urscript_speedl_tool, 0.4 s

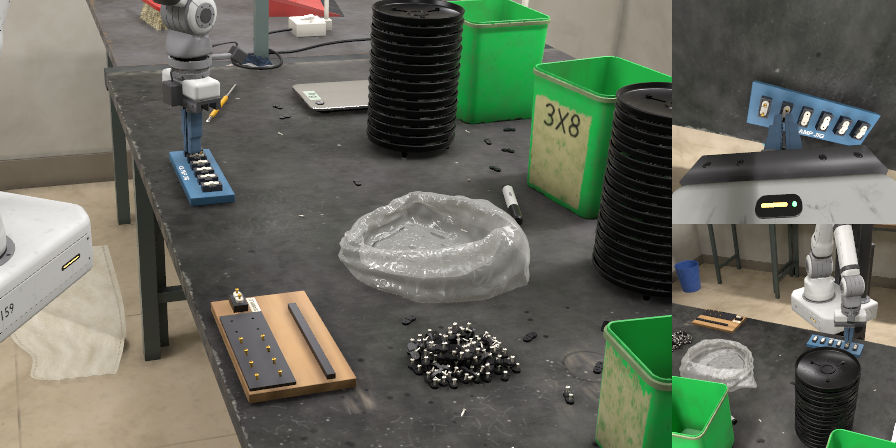R -223 579 1567, 0 100 -1, 61 0 -79, 4. Camera 1385, 1 42 91, 100 -3 0

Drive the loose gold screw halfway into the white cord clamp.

speedl(in_tool([-0.002, 0.003, 0.006, 0.01, 0.00, 0.99]), a=5)
rq_move(254)
